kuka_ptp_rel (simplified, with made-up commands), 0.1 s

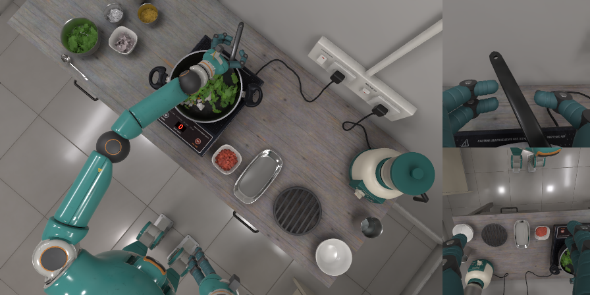R joints 167 61 -89 84 141 -115 -23, 353 -117 499, 0 0 -100, 0 100 0, 126, tips 0 -75 146, 12 74 147, -12 74 147. L joints 104 41 -90 33 -108 13 -55, 898 257 155, 92 -9 -38, -9 -100 1, 41, tips 0 29 130, 12 -28 130, -12 -28 130. Torso joints 414. Camera 528 27 1213, 6 5 -100, 63 -78 0

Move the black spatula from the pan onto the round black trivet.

L: GRIP(40.7)
